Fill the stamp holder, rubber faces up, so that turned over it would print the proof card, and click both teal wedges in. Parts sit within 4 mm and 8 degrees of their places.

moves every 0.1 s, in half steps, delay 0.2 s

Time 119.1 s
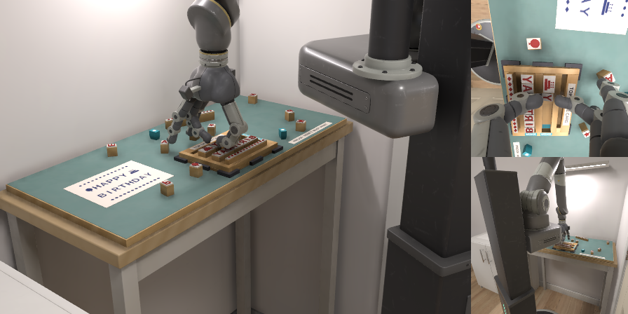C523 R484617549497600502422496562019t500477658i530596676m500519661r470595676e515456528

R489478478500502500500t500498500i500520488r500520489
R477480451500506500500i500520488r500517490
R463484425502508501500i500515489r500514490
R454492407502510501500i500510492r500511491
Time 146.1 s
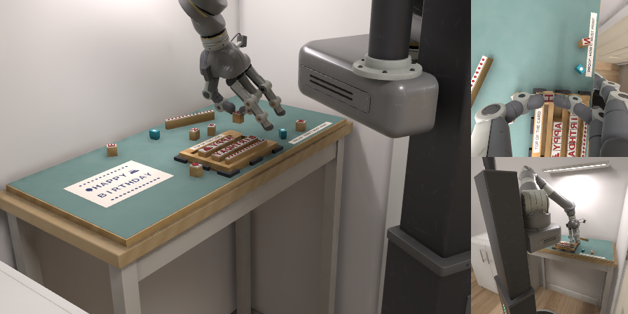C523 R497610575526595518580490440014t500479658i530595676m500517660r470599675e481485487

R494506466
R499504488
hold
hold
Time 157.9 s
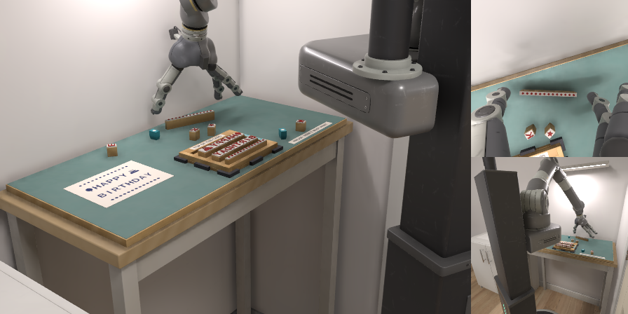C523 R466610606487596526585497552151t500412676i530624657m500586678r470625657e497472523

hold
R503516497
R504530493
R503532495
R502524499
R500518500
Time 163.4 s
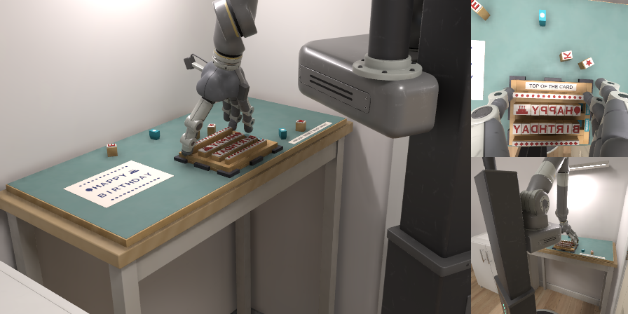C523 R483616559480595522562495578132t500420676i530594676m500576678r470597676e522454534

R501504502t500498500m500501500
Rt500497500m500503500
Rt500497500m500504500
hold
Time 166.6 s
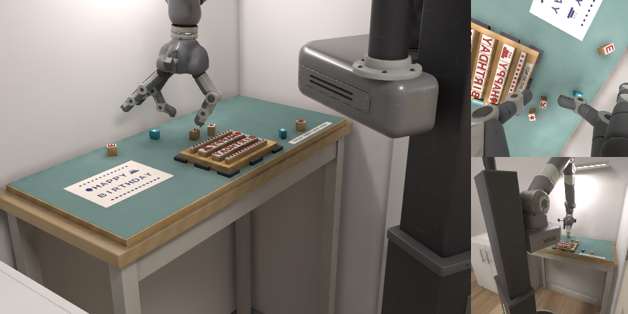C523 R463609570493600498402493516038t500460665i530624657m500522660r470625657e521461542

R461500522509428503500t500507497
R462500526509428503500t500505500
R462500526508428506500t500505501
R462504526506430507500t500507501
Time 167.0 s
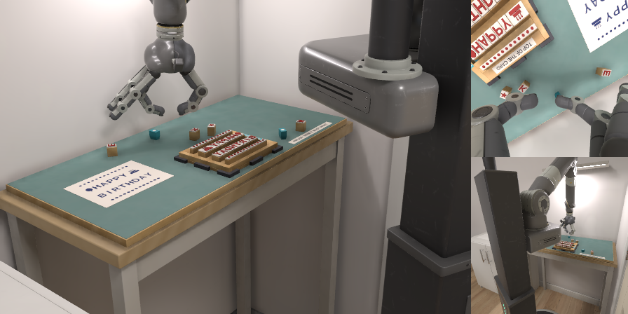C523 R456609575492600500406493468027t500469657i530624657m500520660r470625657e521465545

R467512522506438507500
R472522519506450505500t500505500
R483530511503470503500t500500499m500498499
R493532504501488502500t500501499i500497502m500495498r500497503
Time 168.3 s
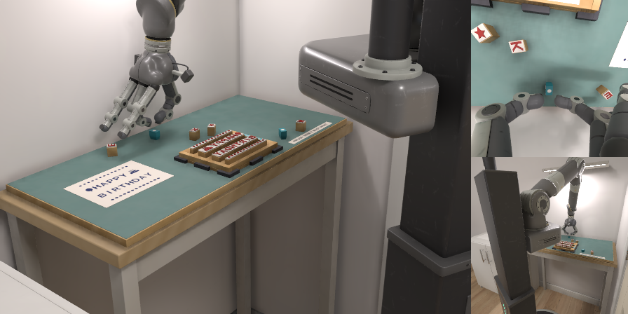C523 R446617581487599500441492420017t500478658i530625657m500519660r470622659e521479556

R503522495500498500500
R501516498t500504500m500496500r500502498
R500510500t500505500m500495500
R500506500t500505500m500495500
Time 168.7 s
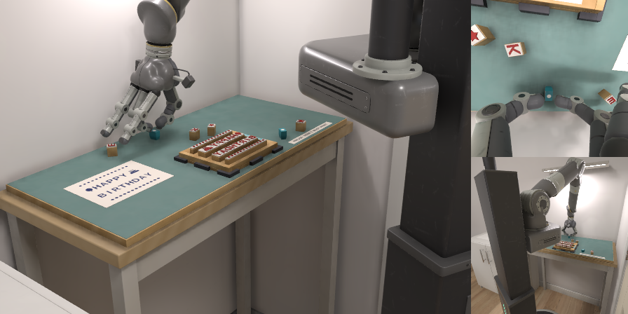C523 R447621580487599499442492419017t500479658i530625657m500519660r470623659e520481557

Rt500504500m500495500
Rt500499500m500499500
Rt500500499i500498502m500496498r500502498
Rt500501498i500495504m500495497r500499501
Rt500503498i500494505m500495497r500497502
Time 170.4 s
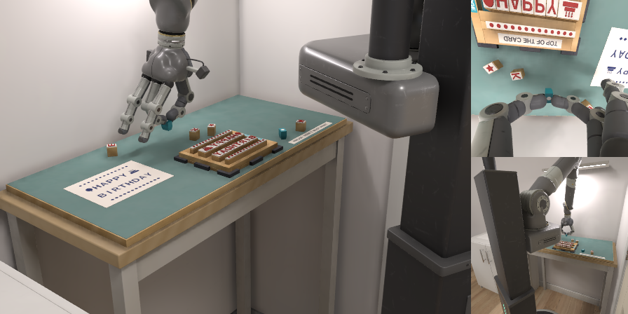C523 R458614567488599501441494419006t500483658i530600674m500513660r470600674e523467549

R499522498r500498501
R500516500t500504498i500499501m500494497
R501508502t500501499i500501499m500498499r500499500
R500506500t500499500m500501500r500501499
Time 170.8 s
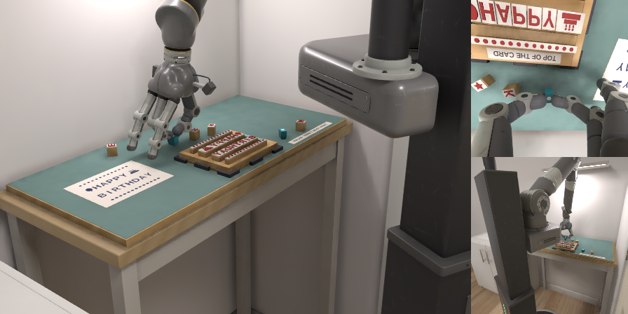C523 R459620565488599501441494419006t500483658i530595676m500513660r470596675e521469550

Rt500498500m500502500
Rt500496500m500504500
Ri500504498m500505500r500504498
Rt500498500i500513493r500513493
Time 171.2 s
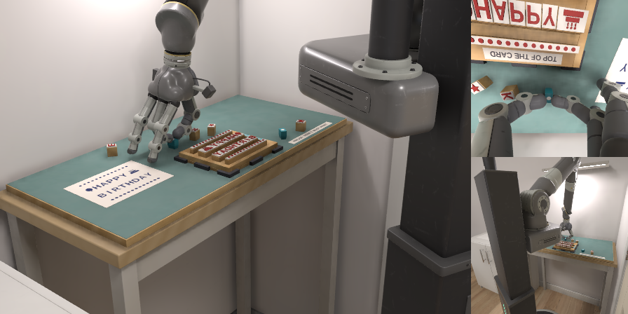C523 R459621565488599501441494419008t500482658i530596675m500514660r470596675e520471550

R500498500i500516491r500516491
R500490500i500520488r500520488
R502480499500502500500t500497500i500516489m500504500r500516489
R502470499500508500500t500495500i500511492m500505500r500511492
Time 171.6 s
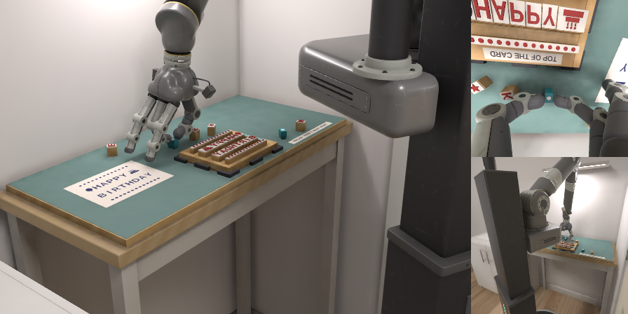C523 R459621565488599501441494419015t500480658i530607670m500518660r470607670e520470550

R501462502500518500500i500505496r500505496
R500466500498538499500i500505496
R500476500497560497500i500503497
R499488498495574497500r500502498
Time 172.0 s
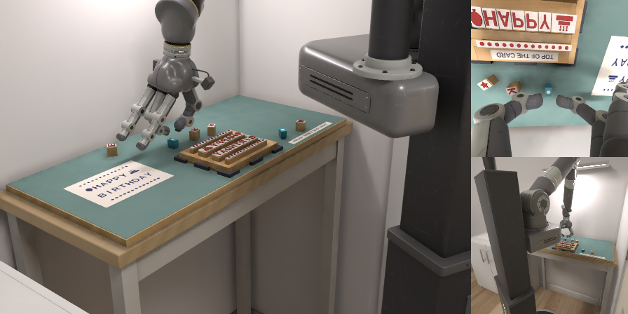C523 R459615565488599502436494423023t500476658i530622660m500522660r470623659e522466547

R498496501495582497500
R501500502494586500500i500503497
R500498500494586502500
R500498500494584502500r500503497
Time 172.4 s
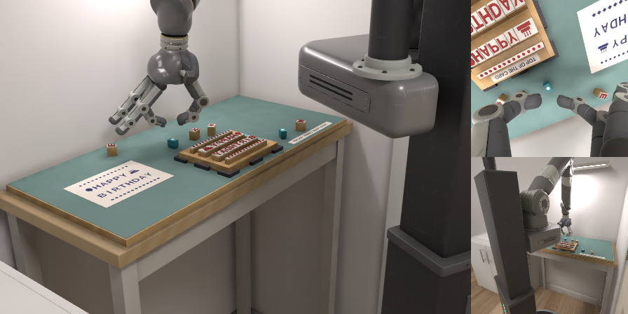C523 R459612565492600504403493475025t500475658i530622660m500523660r470623659e517462539

R500500500496582501500
R500502500496572501500
R500502500496558501500
R500506500498536501500
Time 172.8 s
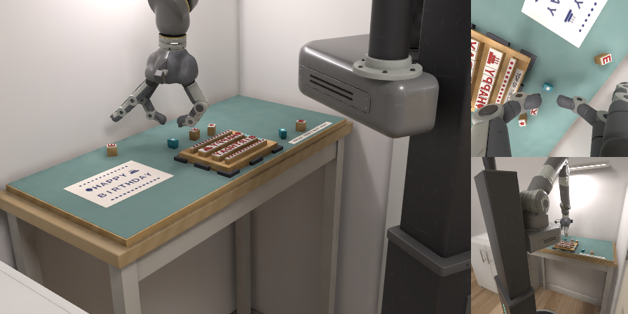C523 R460612566493600504406492532025t500474658i530622659m500523660r470623659e513462534

R500514500500516500500
R500518500
R501518502
R502514501
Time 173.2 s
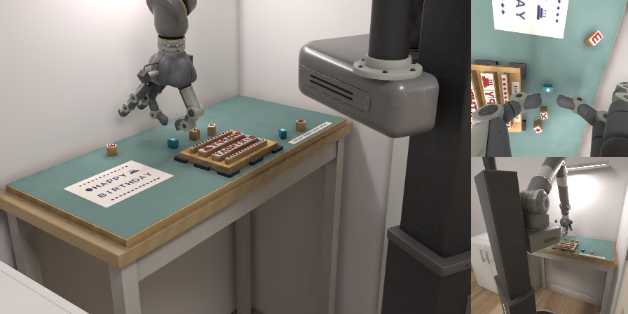C523 R459614565494600505419492559025t500474658i530622659m500523660r470622659e509463531

R502510499
hold
hold
hold
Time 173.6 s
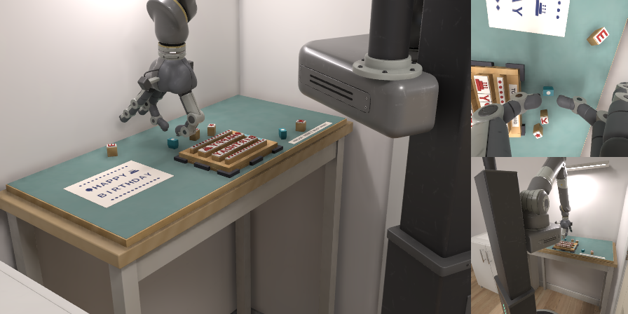C523 R459617566494600505419492559025t500474658i530622659m500523660r470622659e508465532

R500512500
R500524500501502502500
R500524500
R500518500t500504500i500503497m500495500r500502498
R500510500t500505500
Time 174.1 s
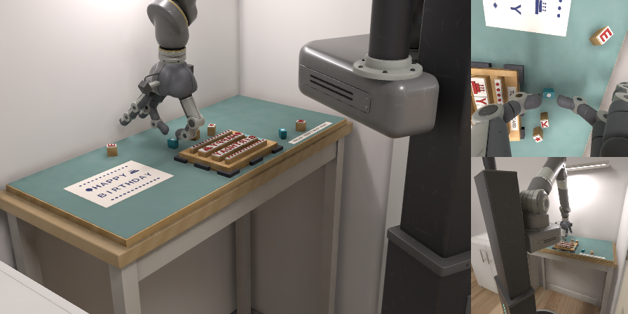C523 R459619566493600505420492559025t500474658i530622659m500523660r470622659e507467533

R500506500m500495500
Rt500504500i500503497m500495500r500503497
Rt500499500m500499499
Rt500500499i500502498m500496498r500502498
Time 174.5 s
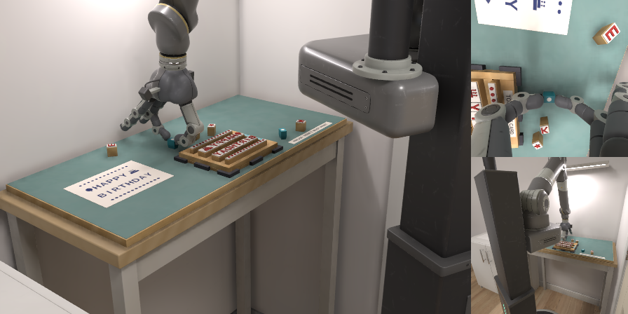C523 R459622566493600505420491559017t500478658i530621660m500519660r470621660e506468534

Rt500501498i500499500m500495497r500499501
Rt500503499i500498502r500498502
R502498499i500498502r500497502
R500494500i500499500r500497502
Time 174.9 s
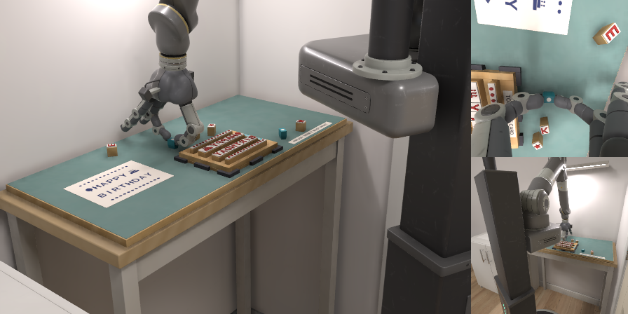C523 R459622566493600505420491559016t500478657i530619662m500517660r470620661e506468534

R500486500i500499500m500496499r500498502
R500476500t500503499i500498501m500495499r500494504
R504464501500508500500i500492505m500494498r500493505
R509460502500518500500t500504498m500493497r500493505
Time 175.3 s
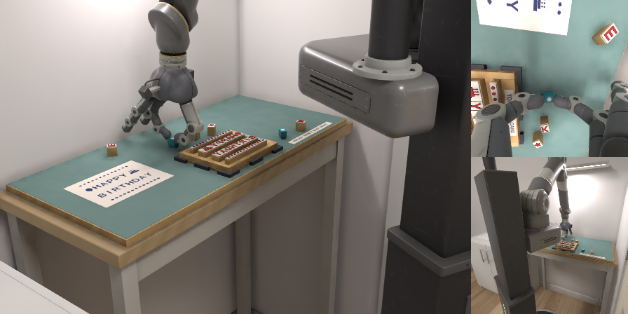C523 R459620565493600505420491559015t500479657i530615665m500517660r470617664e507466533

R519464501498538501500t500505498i500492505m500492496r500492505
R527472500498560501500i500492505r500493504
R534484502499576498500i500492505r500494504
R537496504499584498500i500492505r500494503
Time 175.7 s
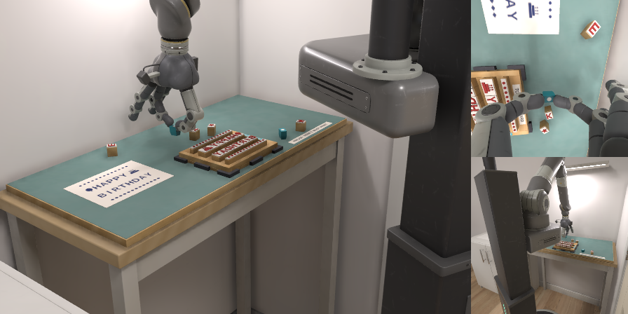C523 R462613566493600506430491571014t500479658i530608669m500517660r470609669e509461529

R537502504500586500500i500493503r500495503
R539500505500586500500
R538500503499588498500i500497501r500497501
R538500503499586498500
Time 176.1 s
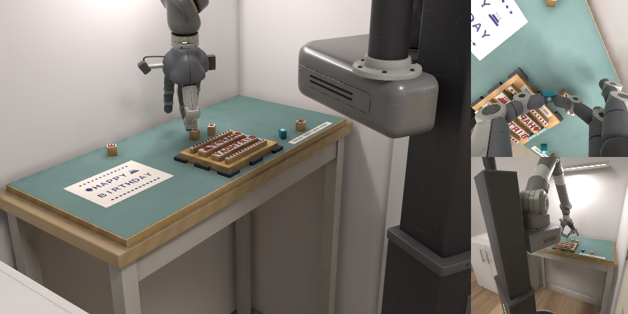C523 R470611567498600508493492599014t500479658i530597675m500517660r470600674e506459520

R537500504502586499500
R539500505502586499500i500498501r500497501
R541500505499586498500
R539500505499586498500
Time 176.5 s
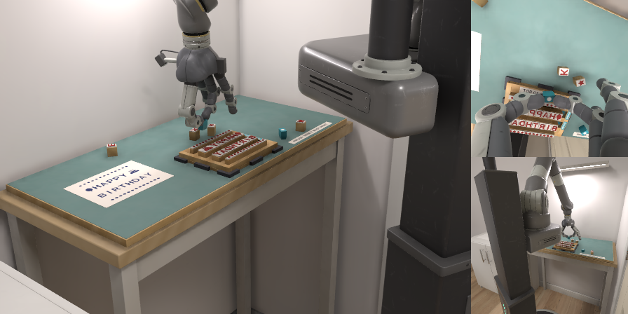C523 R478611567503600507550492587014t500479658i530596676m500517660r470597675e503460515

R537502506500586500500
R538500503500586500500
R541500505499584498500
R539500505499584498500
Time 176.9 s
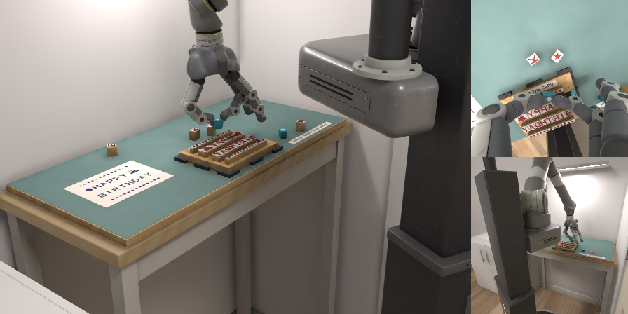C523 R487611568507600503593492537014t500479658i530594676m500517660r470595676e499462511

R537502506500584500500
R537502506500582500500
R533504505500566500500
R524504503500546500500
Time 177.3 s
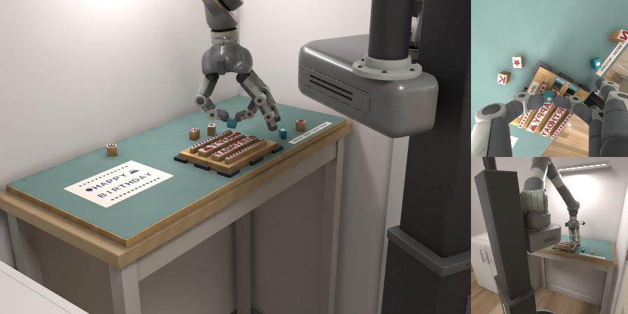C523 R496611569507600497593492465014t500479658i530594676m500517660r470595676e496466510

R513504500499526498500
R504504501
hold
R500500500500500500500
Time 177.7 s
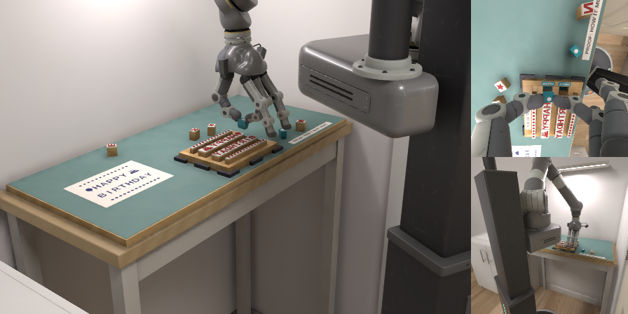C523 R500612570506600495579492439014t500479658i530594676m500517660r470595676e495467510

hold
hold
R499510502490498486500
R497518503481498477500
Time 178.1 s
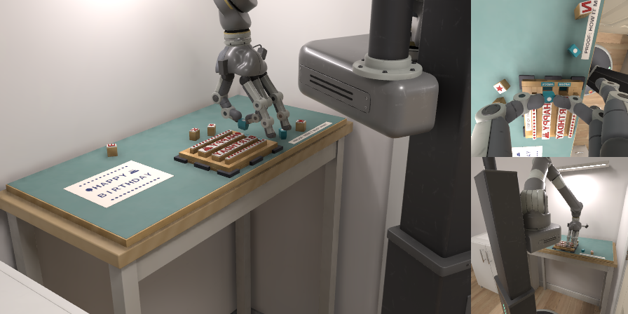C523 R500612570506600494578492438014t500479658i530594676m500517660r470595676e495468510

R494522502484500482500
R495518497
R501512496501500502500
R501510498503500503500
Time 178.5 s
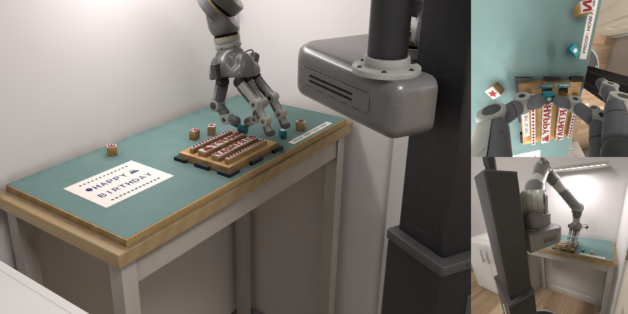C523 R500616570518597485577477440014t500479658i530594676m500517660r470595676e489477512

R500510500504500505500
R502510499t500504498m500494497
R501510498502500501500t500501500m500498499
R499510498t500499500m500501500
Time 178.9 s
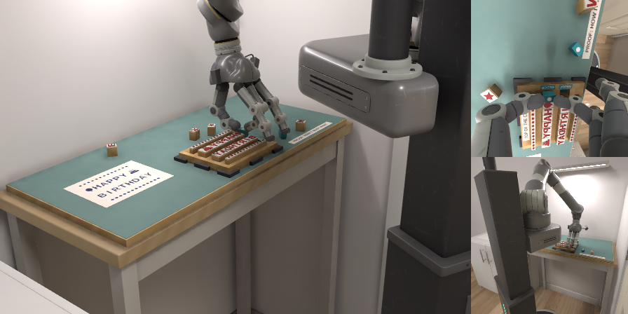C523 R500618570516598486577479440014t500479657i530594676m500517661r470595676e489477513

Rt500497501m500502500
hold
Rt500497501
Rt500497501
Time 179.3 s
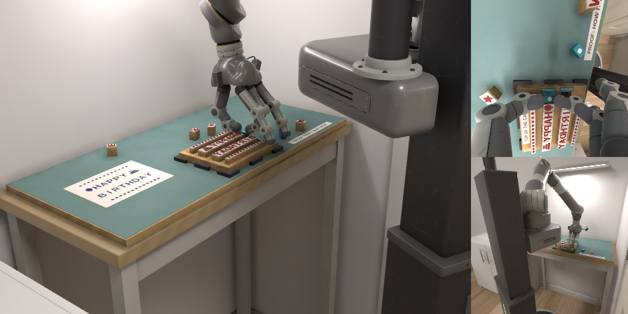C523 R500619570515598488577480439015t500480657i530594676m500518661r470595676e489478513

R497502497501498502500t500497501
R499498496505500509500t500496501
R499492496510500514500
R499488496515500516500t500496502
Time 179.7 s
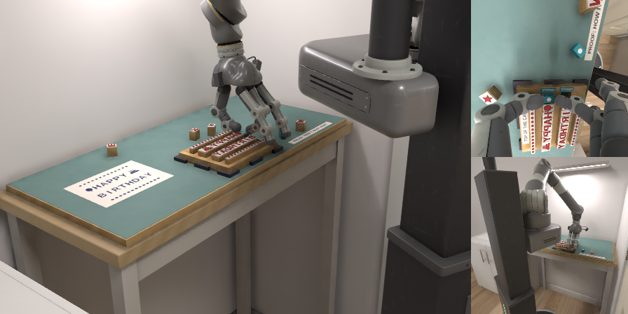C523 R500619570514598488577482439017t500478657i530594676m500519661r470595676e489477513

R501488496515500516500
R504492499t500501500i500511494m500501499r500511494
R502496501503500503500t500503500i500519489r500519489
Ri500522487r500520488
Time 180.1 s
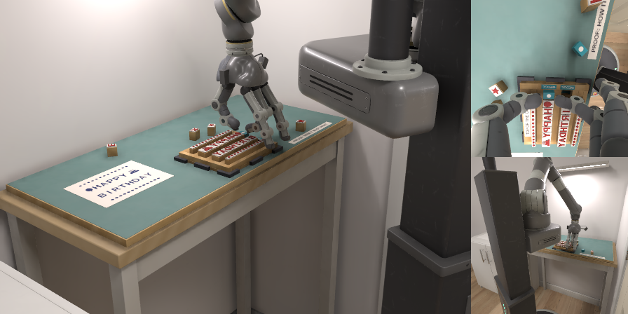C523 R500617569502600498578497438021t500474658i530596676m500519660r470597675e495468513

Rt500505500i500522485m500496500r500521485
Rt500505499
Rt500505499m500495500
Rt500504500i500502498m500495500
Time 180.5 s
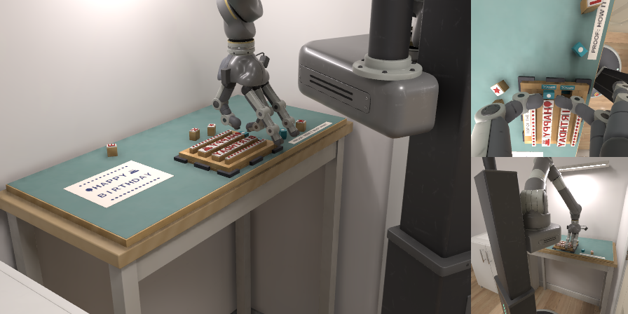C523 R500617569502600499578498438015t500479658i530623659m500517660r470622659e496467513

Rt500503500m500495500
Rt500503500m500495500
Rt500504500m500495500
Rt500504500m500495500
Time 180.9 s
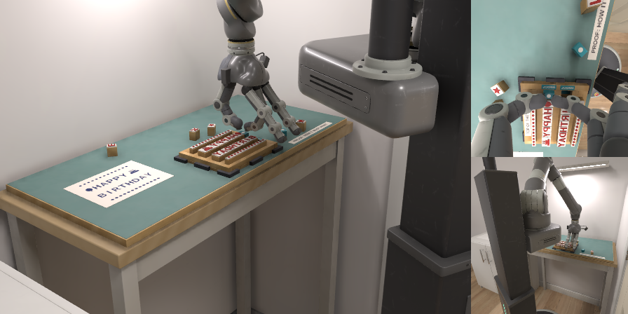C523 R500617569502600499578498438006t500483658i530623659m500512660r470625657e496467513

Rt500505500
Rt500505500
Rt500505500
R500506500t500501499i500502498m500497499r500499501
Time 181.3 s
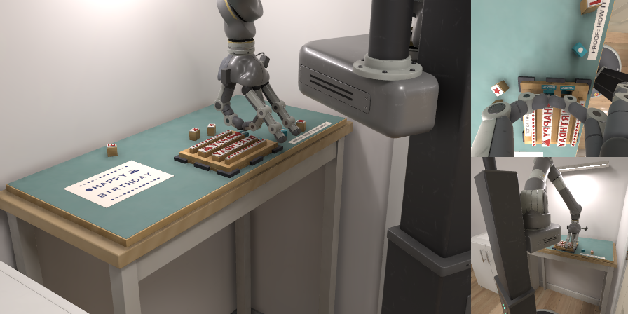C523 R500617570502600499578498438000t500487658i530622659m500508660r470625657e496467513

R500512500t500501498i500499501m500495498r500495504
R500516500t500501498i500497502r500494505
R500516500i500497502m500496498r500493506
R502520499t500508495m500486492r500495504
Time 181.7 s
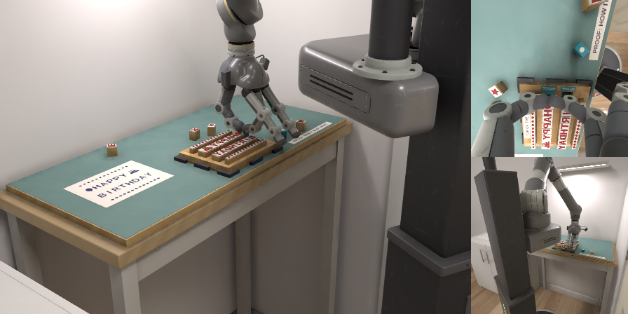C523 R500619570502600499578498438000t500488658i530621661m500507660r470622659e495468514

R502526499t500515491i500493505m500477484r500493505
R501530498t500519489i500492506m500471479r500492506
R503534497i500492506m500472481r500492505
Rt500517492i500492505m500473483r500492505
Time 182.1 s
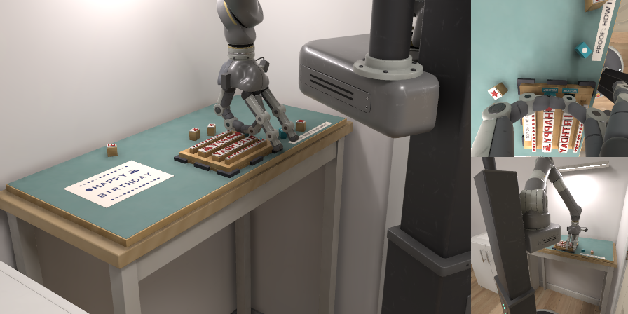C523 R500620570501600499578499438000t500489654i530615664m500506656r470614665e495469515

Ri500492505r500492505
R505516494i500492505r500492505
R505500494i500492505r500492505
R503490497i500494503r500493504
